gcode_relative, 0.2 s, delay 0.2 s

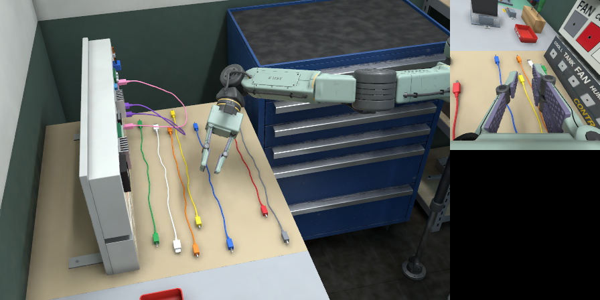R 897 247 125, 25 86 -45, 95 -12 29, 24. Base. Camera 814 1185 914, 4 -78 -62, -100 -3 -3

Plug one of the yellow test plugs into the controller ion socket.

G91 G1 X6.8 Y19.1 Z-20.2 A-0.2 B-0.4 C5.8 S24.1
